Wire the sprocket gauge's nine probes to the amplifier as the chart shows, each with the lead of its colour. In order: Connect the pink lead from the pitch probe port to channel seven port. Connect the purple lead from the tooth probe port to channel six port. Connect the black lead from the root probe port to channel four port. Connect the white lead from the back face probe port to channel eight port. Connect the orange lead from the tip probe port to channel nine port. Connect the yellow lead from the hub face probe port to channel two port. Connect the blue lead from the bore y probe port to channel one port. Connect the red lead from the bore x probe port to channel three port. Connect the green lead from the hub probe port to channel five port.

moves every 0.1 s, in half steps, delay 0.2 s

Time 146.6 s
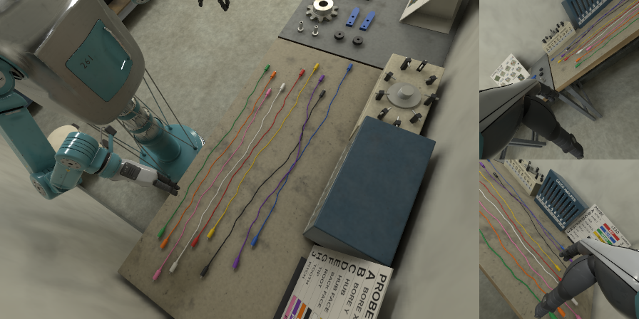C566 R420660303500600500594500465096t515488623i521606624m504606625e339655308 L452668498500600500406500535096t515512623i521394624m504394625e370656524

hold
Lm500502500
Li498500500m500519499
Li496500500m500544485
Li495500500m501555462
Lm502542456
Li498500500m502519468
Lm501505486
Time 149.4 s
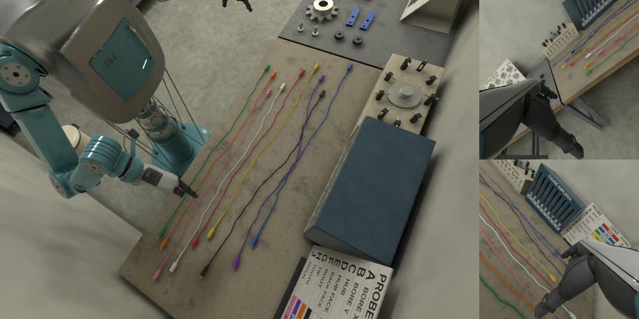C566 R437660298500600500591500459072t515488623i516605624m506544574e355655308 L482668490500600500409500541072t515512623i516395624m506456574e398656521

B557522477
B553521478
B547518481
B539515484
B530511488
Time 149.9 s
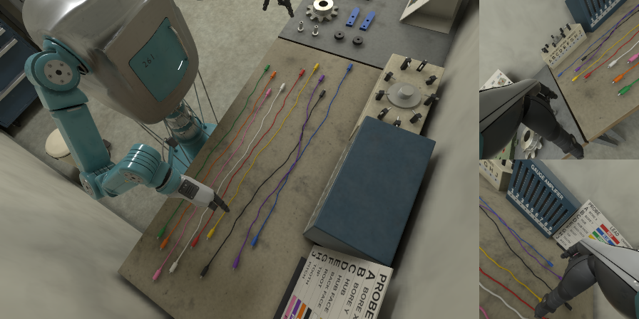C566 R460660289500600500587500451072t515488623i516605624m506544574e379655306 L522668476500600500413500549072t515512623i516395624m506456574e442656515

B519507492
B508504496
hold
hold
hold
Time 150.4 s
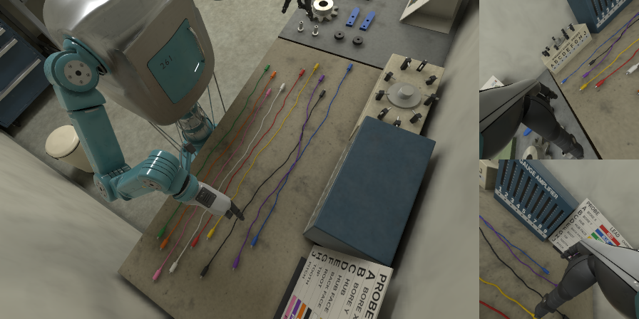C566 R468660284500600500585500448072t515488623i516605624m506544574e390655304 L537668470500600500415500552072t515512623i516395624m506456574e461656510

hold
hold
hold
hold
L500500498
L499502490498500502500
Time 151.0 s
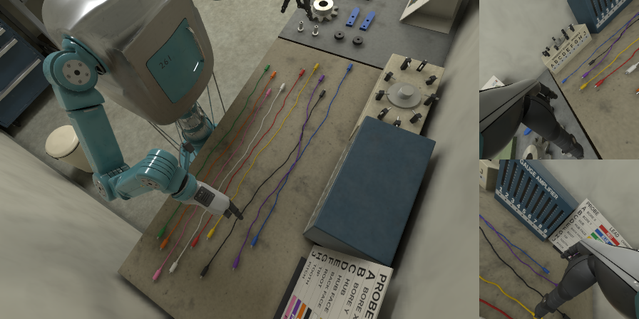C566 R467660285500600500585500448072t515488623i516605624m506544574e389655305 L536668470500600500415500552072t515512623i516395624m506456574e461656510

L498502480496502504500
L498504468492502503500
L497506455489504505500e514514481
L495506441487504509500e521516474
L494504431485506510500e525516471
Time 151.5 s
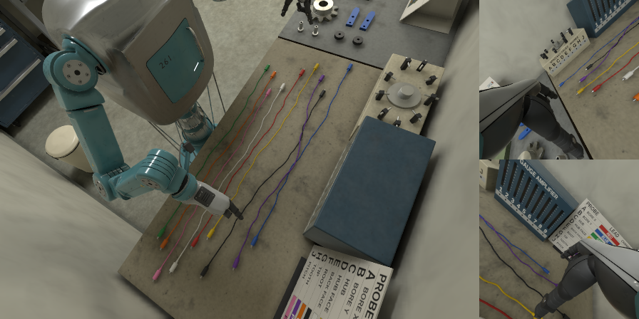C566 R468660285500600500585500448072t515488623i516605624m506544574e389655305 L535669465498600496415500553072t515512623i516395624m506456574e462656509

L491500420483508510500e528516467
L486498408483510512500e530516463
L481492397482510514500e535516458
L476488391480512514500
L469482384480516514500
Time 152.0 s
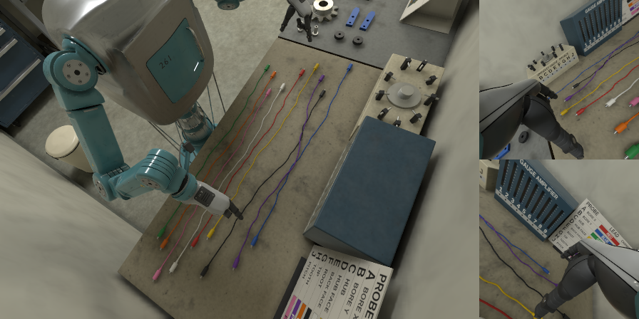C566 R468660285500600500585500448072t515488623i516605624m506544574e389655304 L532669443487598482419500559072t515512623i516395624m506456574e469661501

L461476381484518516500
L453470378486518517500e553504441
L445464379488520515500e553498438
L434460384490524513500e554492434
L426458389494524513500e554486432
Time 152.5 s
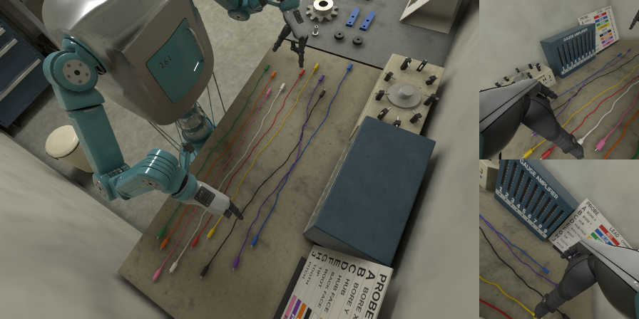C566 R468660285500600500585500448072t515488623i516605624m506544574e389655305 L519661407468591472431498572072t515512623i516395624m506456574e484663483

L419460396499524510500e556478430
L414462408505526507500e556470428
L408468421509526505500e554462428
L407474433514522502500e552454429
L409482448517520496500e550448433
